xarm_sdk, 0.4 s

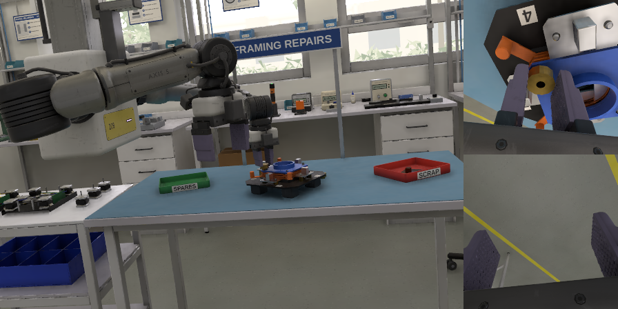R 470 -400 257, 0 0 -100, 47 88 0, 94. L 456 215 102, 0 0 -100, 83 56 0, 26. Base. Camera 679 -1313 412, -20 96 -18, 98 19 -12
right.set_servo_cartesian([470.1, -400.1, 257.3, 179.8, 0.0, 151.9])
right.set_gripper_position(850)
left.set_servo_cartesian([455.8, 214.6, 102.0, -179.8, 0.0, 124.3])
left.set_gripper_position(238)
base.move(0.0, 0.0, 0.0)

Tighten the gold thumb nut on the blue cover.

right.set_servo_cartesian([470.0, -400.3, 257.0, 179.8, 0.0, 151.9])
left.set_servo_cartesian([455.8, 214.5, 102.0, -179.8, 0.1, 101.3])
left.set_gripper_position(0)
